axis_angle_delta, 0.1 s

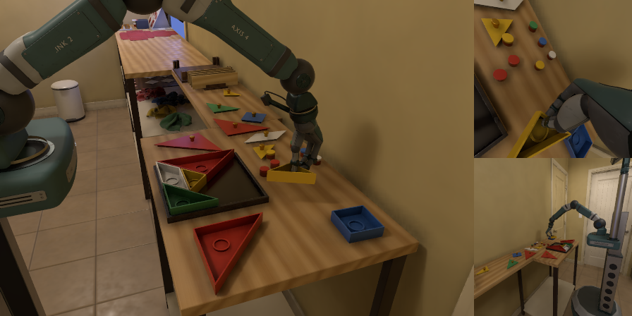R 667 -67 83, -35 -21 -91, 89 24 -39, 0, tips 14 31 125, 19 42 117, 6 45 117. Base. Camera 266 -731 532, 29 83 -48, 94 -34 -1

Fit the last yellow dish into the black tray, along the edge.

position: -4.6 2.2 0.0; rotation: -0.18 0.07 0.98 10.2; thumb: 0.1 1.2 -0.4; index: 0.1 -0.4 -0.3; middle: 0.0 -0.4 -0.2
base: 0.0 0.0 0.0
